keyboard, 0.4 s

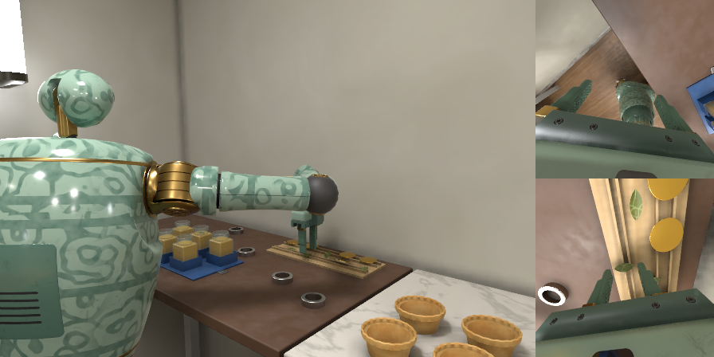R 117 393 1218, 0 100 0, 64 0 77, 44. L -645 281 1298, 1 100 0, 100 -1 -6, 110. Base. Camera 435, 0 14 99, 100 2 0

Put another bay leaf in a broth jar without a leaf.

R> f2 s1
